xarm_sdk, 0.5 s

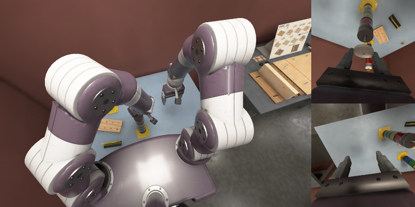R 327 -216 392, 1 0 -100, 0 100 0, 76. L 336 -21 385, 45 17 -88, -34 94 0, 56. Base. Camera 0 -27 999, 47 -15 -87, -30 -95 0
right.set_servo_cartesian([327.4, -216.3, 392.5, -180.0, 0.4, 179.8])
right.set_gripper_position(684)
left.set_servo_cartesian([336.4, -21.3, 385.3, 179.7, 28.8, -160.5])
left.set_gripper_position(509)
base.move(0.0, 0.0, 0.0)

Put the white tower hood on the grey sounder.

right.set_servo_cartesian([329.2, -215.8, 392.1, -179.8, 0.2, 179.8])
left.set_servo_cartesian([338.3, -20.7, 384.3, 179.8, 28.5, -160.5])
left.set_gripper_position(421)
base.move(0.6, 0.6, 0.0)
